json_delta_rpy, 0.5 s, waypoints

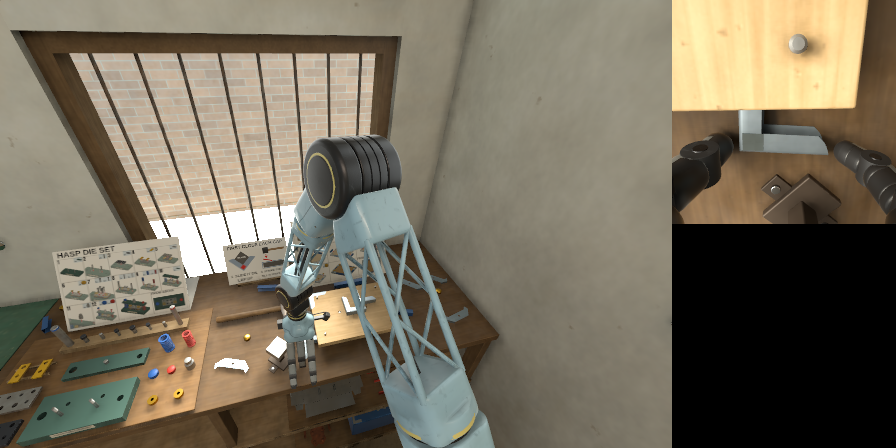R 552 194 23, 0 0 -100, -100 4 0, 89, tips 0 -57 176, 30 124 157, 0 55 178, -30 125 157. Base. Head -12 33. Camera 27 185 870, 82 -18 -55, -21 -98 0

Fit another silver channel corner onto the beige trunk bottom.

{"arm": {"position": {"x": 0.4, "y": -0.4, "z": -0.9}, "rotation": {"roll": 0.0, "pitch": -0.1, "yaw": -0.1}, "grip": 0.53, "thumb": {"thumb_x": 0.0, "thumb_y": 5.0, "thumb_z": 0.0}, "middle": {"middle_x": 0.0, "middle_y": -4.7, "middle_z": 0.0}, "ring": {"ring_x": 0.0, "ring_y": -0.1, "ring_z": 0.1}}, "base": {"forward": 0.1, "left": 0.0, "turn_left": 0.0}}
